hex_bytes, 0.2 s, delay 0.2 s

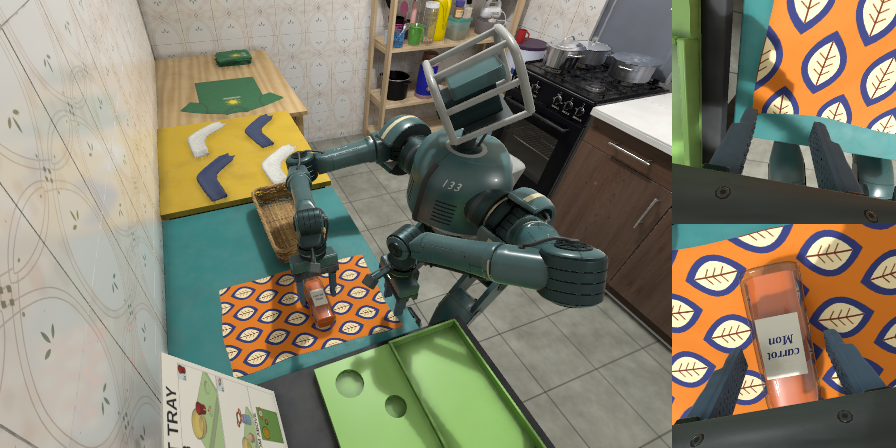R -31 760 568, 9 96 -27, -94 -1 -35, 70. L 156 745 539, 1 100 0, -32 0 95, 48. Base. Camera 810, 1 67 74, 100 -2 0

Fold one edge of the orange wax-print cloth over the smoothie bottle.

7BF7317AE83C7C4643655800800800800800800911800800800
